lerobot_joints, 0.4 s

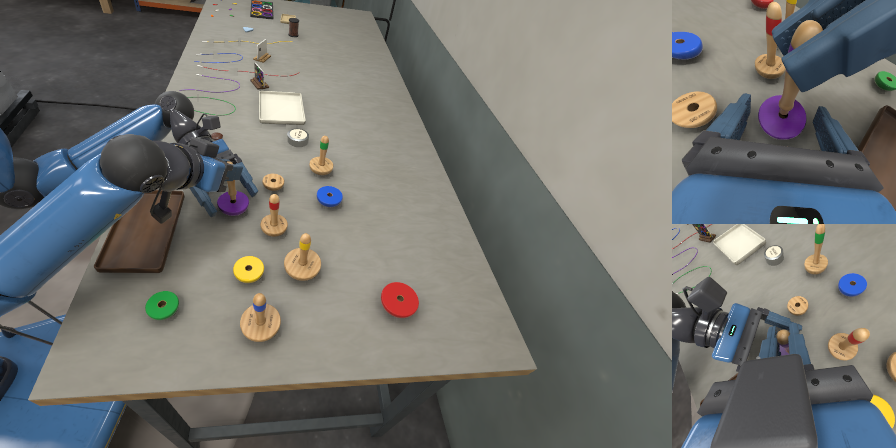R joints -44 32 88 22 -72 -24, 515 310 110, 27 75 -60, 94 -34 0, 17. L joints 38 3 111 60 -92 116, 513 310 28, 67 -57 -47, -65 -76 0, 88. Torso joints 554. Camera 705 -186 558, 4 67 -74, 99 9 14
{"right_j1.pos": -43.7, "right_j2.pos": 32.4, "right_j3.pos": 88.1, "right_j4.pos": 22.2, "right_j5.pos": -71.7, "right_j6.pos": -23.7, "right_grip.pos": 18, "left_j1.pos": 38.0, "left_j2.pos": 2.7, "left_j3.pos": 111.1, "left_j4.pos": 59.7, "left_j5.pos": -91.6, "left_j6.pos": 116.4, "left_grip.pos": 94, "t1.pos": 553.8}

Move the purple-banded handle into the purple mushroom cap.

{"right_j1.pos": -43.7, "right_j2.pos": 32.1, "right_j3.pos": 88.0, "right_j4.pos": 22.2, "right_j5.pos": -71.3, "right_j6.pos": -23.9, "right_grip.pos": 0, "left_j1.pos": 37.9, "left_j2.pos": 2.3, "left_j3.pos": 111.1, "left_j4.pos": 59.4, "left_j5.pos": -90.9, "left_j6.pos": 116.5, "left_grip.pos": 51, "t1.pos": 553.7}
